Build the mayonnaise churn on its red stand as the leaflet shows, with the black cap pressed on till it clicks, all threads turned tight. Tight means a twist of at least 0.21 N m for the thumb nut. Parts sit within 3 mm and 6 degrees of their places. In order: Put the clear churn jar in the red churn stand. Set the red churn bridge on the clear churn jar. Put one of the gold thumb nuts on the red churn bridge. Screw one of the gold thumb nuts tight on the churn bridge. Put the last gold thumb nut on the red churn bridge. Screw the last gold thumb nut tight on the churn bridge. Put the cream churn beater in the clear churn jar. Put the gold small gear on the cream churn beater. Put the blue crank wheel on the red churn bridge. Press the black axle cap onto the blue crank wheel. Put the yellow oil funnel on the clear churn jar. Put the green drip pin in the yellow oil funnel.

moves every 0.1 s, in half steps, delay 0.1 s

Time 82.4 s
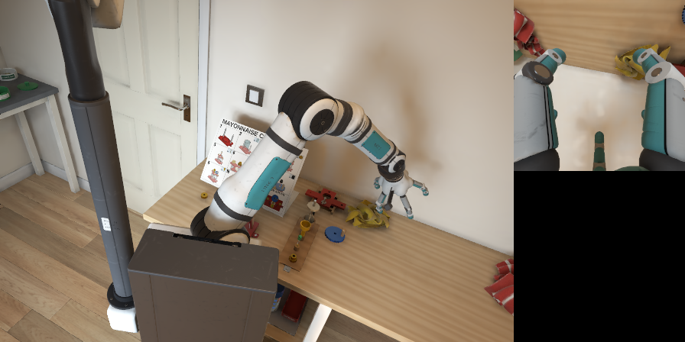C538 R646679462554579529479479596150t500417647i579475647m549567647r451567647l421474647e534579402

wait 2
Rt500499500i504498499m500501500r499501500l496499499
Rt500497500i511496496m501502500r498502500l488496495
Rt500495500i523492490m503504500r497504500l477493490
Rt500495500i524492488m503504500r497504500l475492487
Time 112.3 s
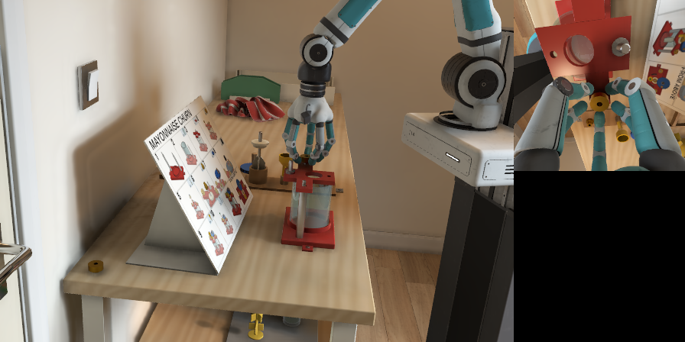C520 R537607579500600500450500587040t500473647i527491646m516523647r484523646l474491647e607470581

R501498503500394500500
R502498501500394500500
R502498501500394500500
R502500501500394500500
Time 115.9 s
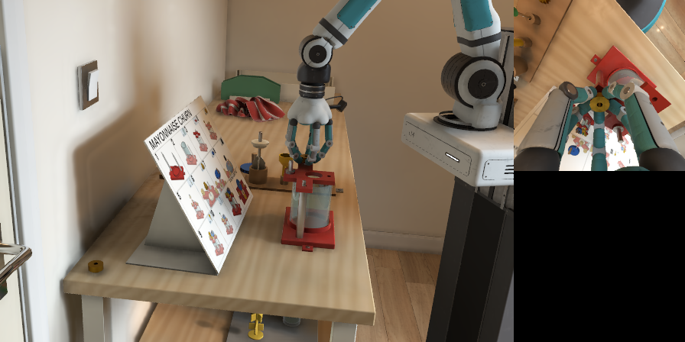C520 R537607579500600500447500415024t500480647i519494646m512516647r488516646l482494646e606470581

R502498501498606499500
R502496501500606500500
R502496501500608500500
R502496501499608502500
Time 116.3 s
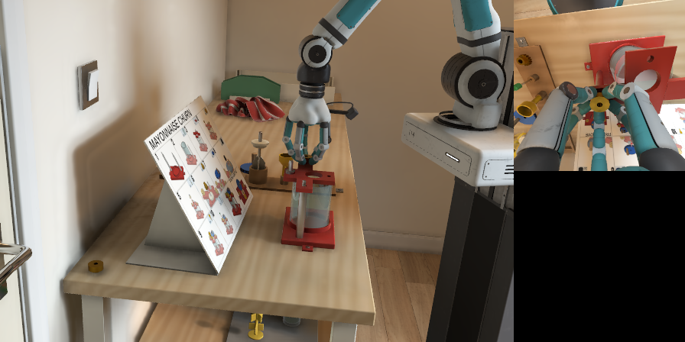C520 R537608579500600500402500478024t500480647i519494646m512516647r488516646l482494647e606470581

R502496501499606502500i482505490r512487491
R500496500500606500500
R500496500500606500500
R500496500500606500500
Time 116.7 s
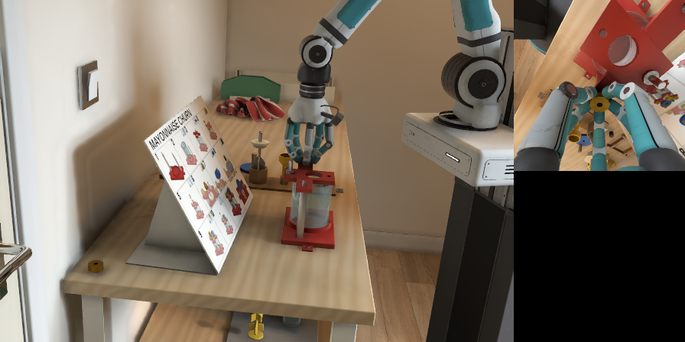C520 R537608579500600500416500554024t500480647i519494646m512516647r488516646l482494647e606470581

R500496500499606502500
R500496500499608502500
R500496500500608500500
R500496500500606500500
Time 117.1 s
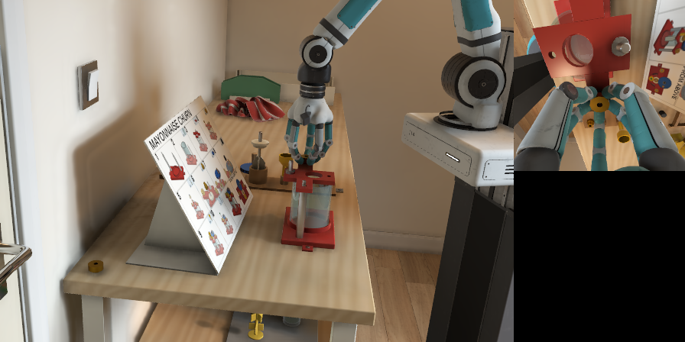C520 R537608579500600500479500598024t500480647i519494646m512516647r488516647l482494647e606470581

R500496500500606500500
R501496503500606500500
R501496503500606500500
R502496501499606502500
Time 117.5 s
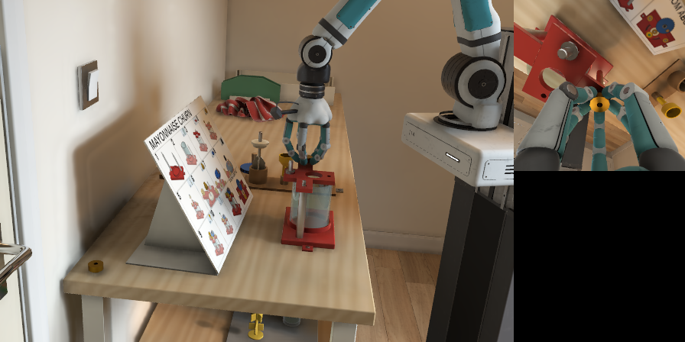C520 R537608579501600500554500584024t500480647i519494646m512516647r488516647l482494647e606470581

R502496501499608502500m487484489r512486490l519504490
R501496503500604500500t500512494i485504492m489486491r510488491l516503491
R501496503501570498500t500505498i493502497m495494497r504495497l507502497
R502494501500530500500t500499500i501500500m501500500r500501500l500501500
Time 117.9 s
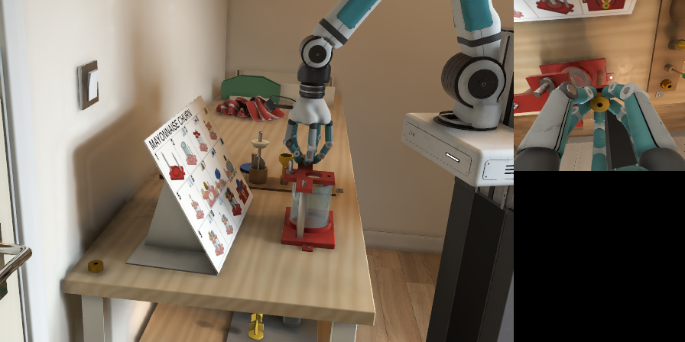C520 R537608579500600500595500531025t500480647i520494647m512517647r488516647l482494647e606470581

Rl499500500
R501496503500498500500m500500499r500500499
R501496503500464500500t500500499i500500499m500500499r499500499l499499499
R502498501500422500500t500498499i502499499m501502499r499501499l498499499
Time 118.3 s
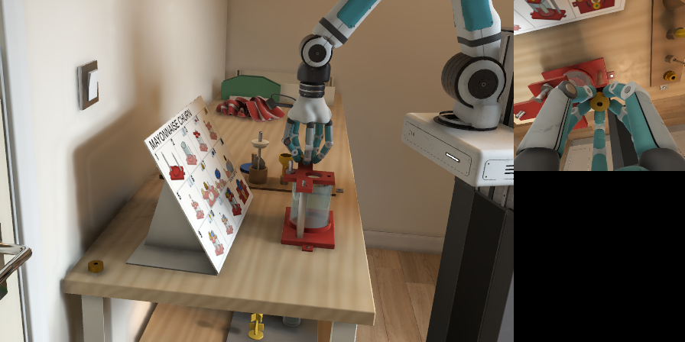C520 R537607579500600500593500537029t500479647i521494647m514518647r486518647l480494647e606470581

R502498501500398500500t500494500i506498500m503505500r497505500l494498500
R502500501500394500500
R502500501500394500500i503499500m502503500r498503500l496499500
R503498502500394500500
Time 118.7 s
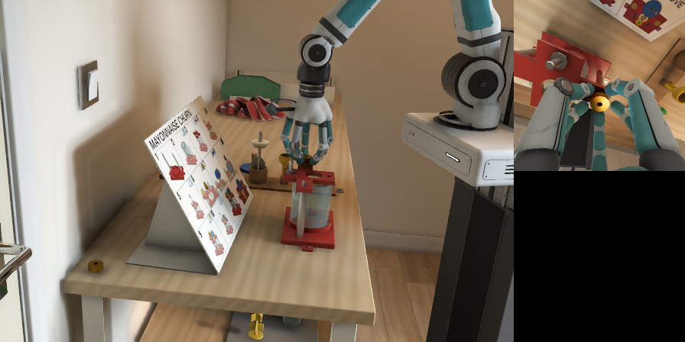C520 R537607579500600500541500591039t500473647i526492647m516522647r484522647l474492647e606470581

R502498504500394500500
R501498503500394500500
R502500501500394500500
R502500501500394500500
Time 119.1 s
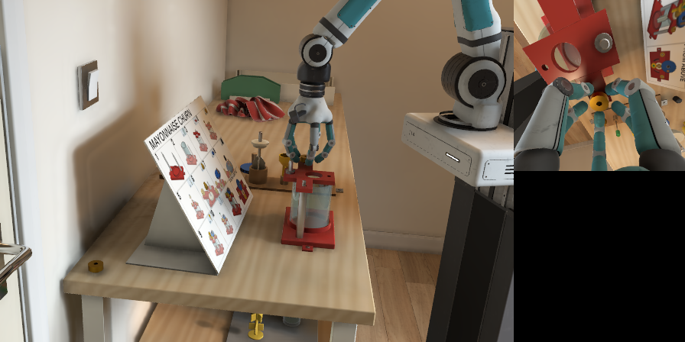C520 R537607579500600500465500594039t500473647i526492646m517523647r484522646l474492647e607470581

R502498501500394500500
R502498501498394499500
R502498501498394499500
R501498503500394500500
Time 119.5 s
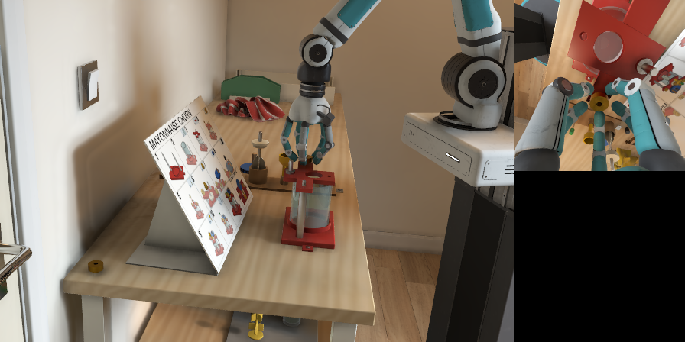C520 R537607579500600500413500550039t500473647i526492646m517523647r484522646l474492647e607470581

R501498503500394500500
R502500501500394500500
R502500501500394500500
R502498501500392500500
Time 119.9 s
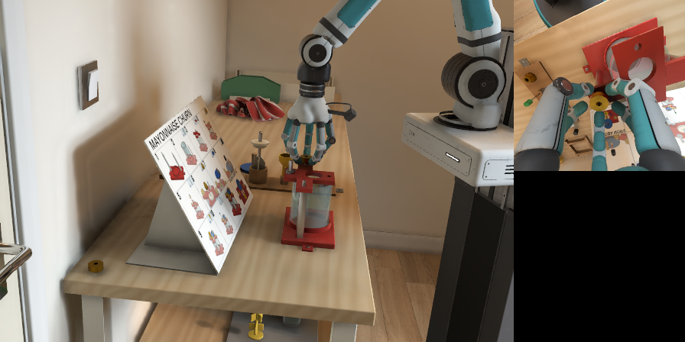C520 R537607579500600500407500464039t500473647i526492646m517523647r484522646l474492647e606470581

R501498503500392500500
R501498503500394500500
R502500501500394500500
R502498501500394500500
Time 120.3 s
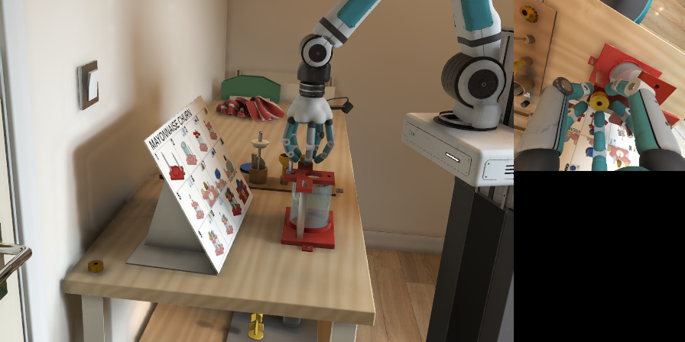C520 R537607579500600500460500408039t500473647i526492646m517523647r484522646l474492647e606470581

R502498501500394500500
R501498503500394500500
R501500503500394500500
R502500501500394500500
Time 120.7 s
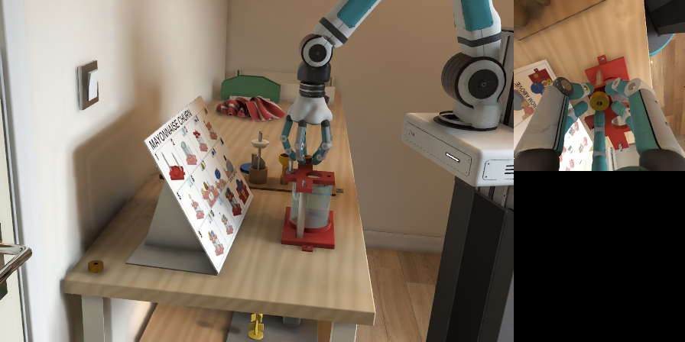C520 R537607579500600500537500407039t500473647i526492646m517523647r484522646l474492647e606470581

R502498501500394500500
R502498501500394500500
R502498501500394500500
R502500501500414500500t500504500i498500500m498497500r501498500l503501500
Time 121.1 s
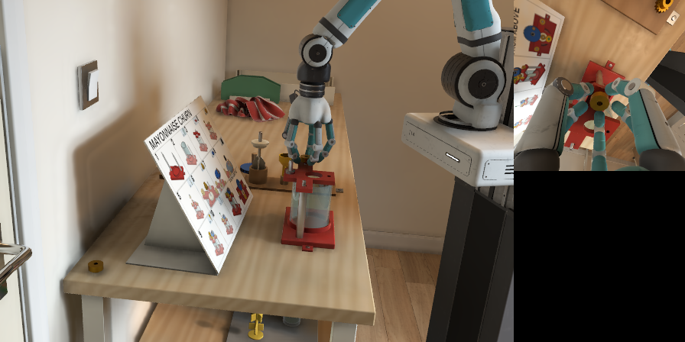C520 R537607579500600501592500460039t500473647i526492646m517523647r484522646l474492647e606470581

R501502503500454500500t500507500i494501500m496494500r503495500l506502500
Rt500510500i491502500m494492500r505493500l509503500
Rt500505500i491503500m496495500r506492500l505501500
R502500501t500500499i496502500m499499499r503496500l505501499
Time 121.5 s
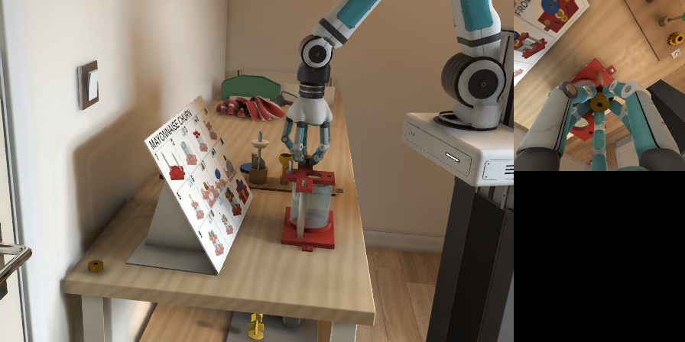C520 R537607579500600501598500480027t500480648i520493647m513518648r487517647l480494647e606470581

Rt500504498i497501498m496495497r502497498l504501498
Rt500510496i490503494m492489494r506492494l511504495
R502500501497520501500t500515493i483506490m488484490r510487490l516506491
R502500501497560501500t500515492i482506489m488483489r511485489l518506489
R503498502500594500500r511486490l517505490
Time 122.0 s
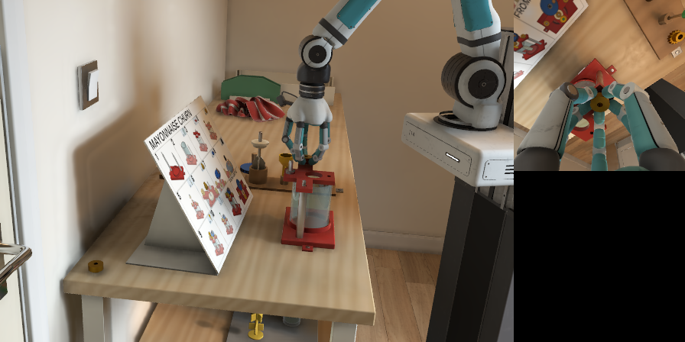C520 R537608579500600500595500468024t500481647i519493646m513516647r488516646l482494646e606470581

R503498502500606500500t500514493m487484489
R502498501500606500500
R502498501500606500500
R503498499500606500500
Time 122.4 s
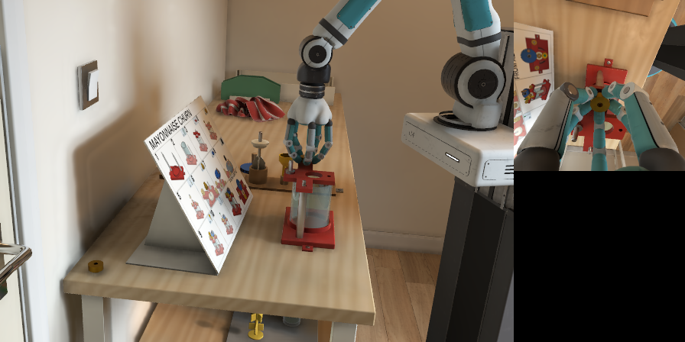C520 R537608579500600500555500416024t500481647i519494646m513516647r488516646l482494646e606470581

R503498499500606500500
R502498501500608500500
R503498499500608500500
R503498499499606502500
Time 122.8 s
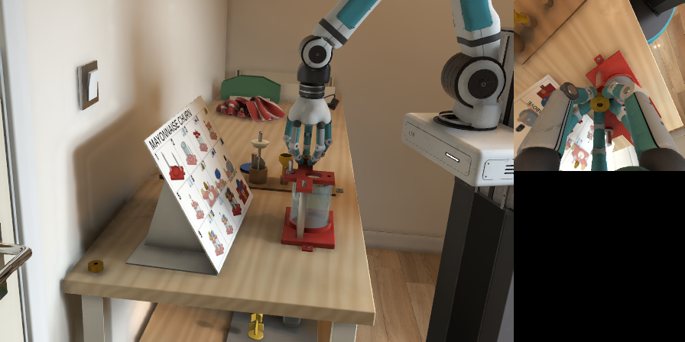C520 R537608579500600501469501405024t500481647i519494646m513516647r488516646l482494646e606470581

R502498501499606502500
R500498500500606500500
R500498500498606499500
R500498500499606502500
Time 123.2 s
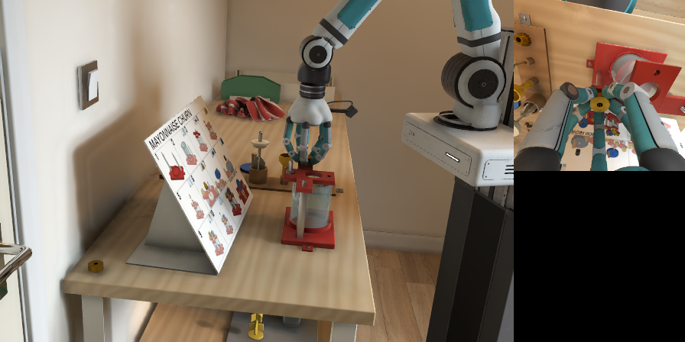C520 R537608579500600501411501454024t500481647i519494646m512516647r488516646l482494646e606470581

R500498500499608502500
R500498500500608500500
R500498500500606500500
R500498500500606500500
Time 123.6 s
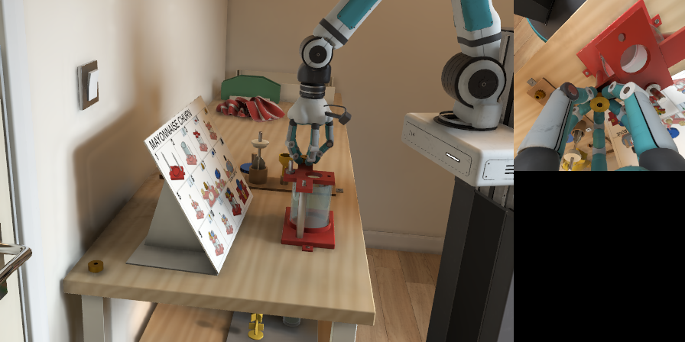C520 R537608579500600500405500531024t500481647i519494646m512516647r488516646l482494646e606470581

R500498500499606502500
R500498500499606502500
R499496502500606500500
R499496502500608500500
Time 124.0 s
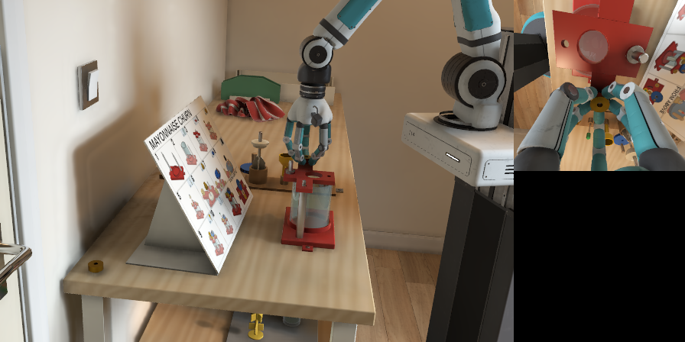C520 R537608579500600500454500589024t500481647i519494646m512516647r488516646l482494646e606470581

R499498502500608500500
R501498503500606500500i482504490r512487490
R501496503500606500500
R501496503500606500500
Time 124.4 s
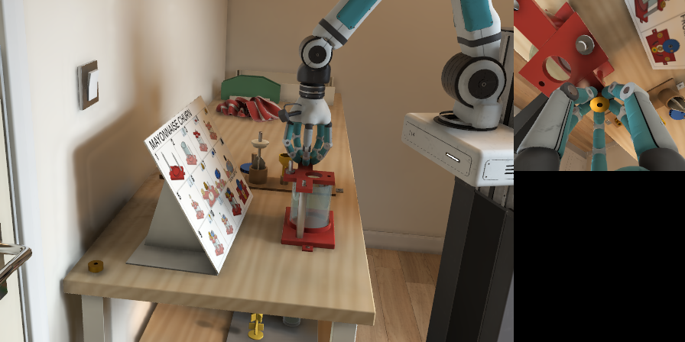C520 R537608579500600500531500595024t500481647i519493646m512516647r488516646l482494646e606470581

R501496503500606500500
R501496503500606500500
R501496503502600501500t500511494i487504493m490488492r509490493l513503493
R502496501502564501500t500504498i495501498m496496498r503496498l505501498
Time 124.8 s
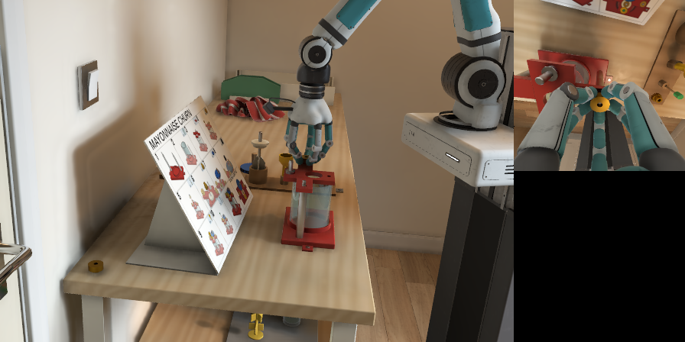C520 R537608579500600500584500554024t500481647i519493646m513516647r488516646l482495646e606470581

R502494501500524500500t500499500i501500500m500501500r499500500l500499500
Rl499500500
R501496503500492500500i500500499m500500499r500500499
R503498502500456500500t500499499i500500499m500500499r500501499l500500499
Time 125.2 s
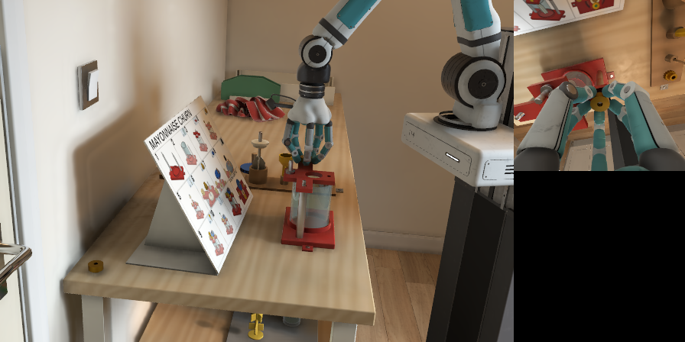C520 R537607579500600500596500527028t500479647i521493647m514518648r487518647l480494647e606470581

R503498502500416500500t500497499i503499499m502502499r499502499l498499499
R502498501500396500500t500492500i507498500m504505500r497506500l494498500
R502498501500394500500t500494500m503504500r497505501l493498500
R502500501500394500500t500497500i503499501m501503500r498503501l496498500
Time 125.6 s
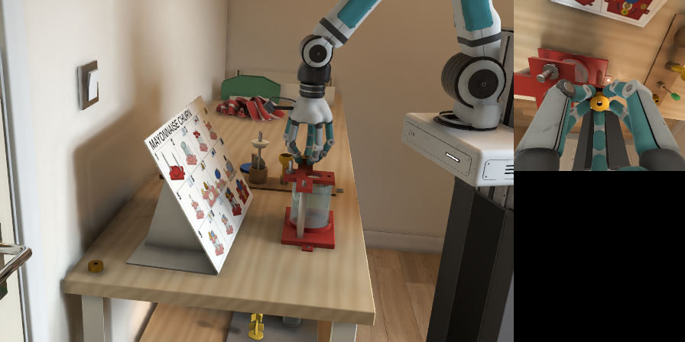C520 R537607579500600500570500571034t500475647i523492646m515520647r486520646l478493646e606470581

R501500503500394500500r499500500
R501500503498394499500
R501498503498394499500
R502498501500394500500
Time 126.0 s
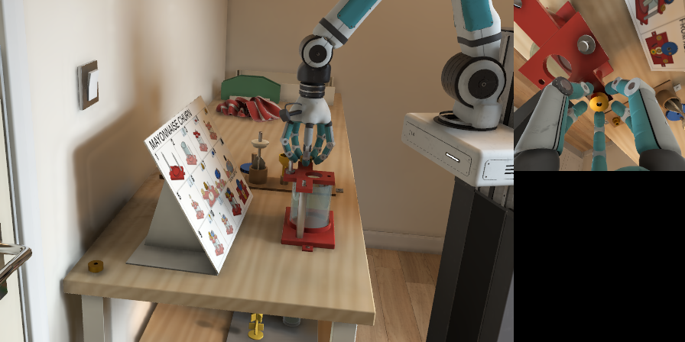C520 R537607579500600500499500600040t500472647i527491647m516522647r484522646l474491646e606470581

R502498501500394500500
R502498501500394500500
R501498503500394500500
R502500501500394500500
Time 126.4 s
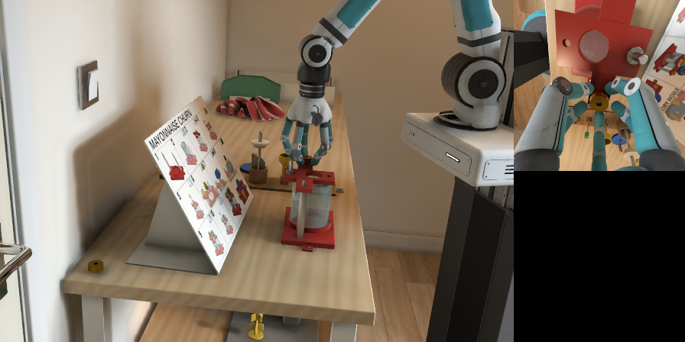C520 R537607579500600500422500563040t500472647i526491647m516523647r483522646l474491646e606470581

R502500501500394500500
R502498501500394500500
R501498503500394500500
R501498503500394500500
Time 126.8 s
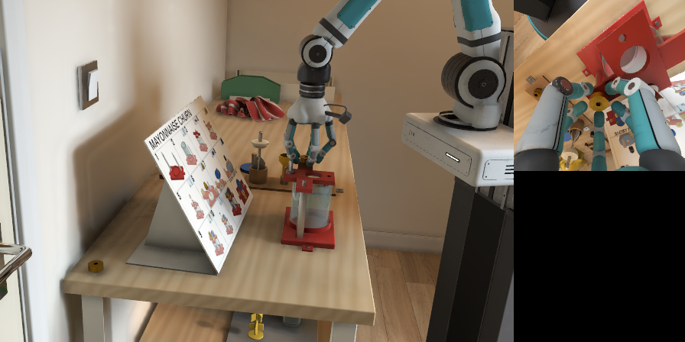C520 R537607579500600500400500499040t500472647i526491647m516523647r483522646l474491646e606470581

R502500501500394500500
R502498501500392500500
R502498501500392500500
R501498503500394500500
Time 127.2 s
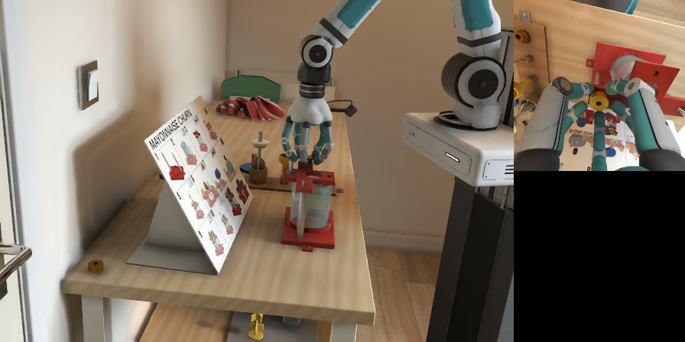C520 R537607579500600500438500421040t500472647i526491647m516523647r483522646l474491646e606470581

R502500501500394500500
R502500501500394500500
R503498502500394500500
R502498504500394500500
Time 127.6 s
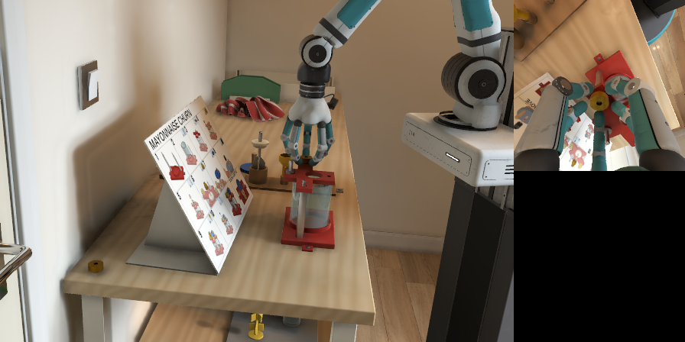C520 R537607579500600500502500400040t500472647i526491647m516523647r483522646l474491646e606470581

R501498503500394500500
R502500501500394500500
R502500501500394500500
R502498501500394500500
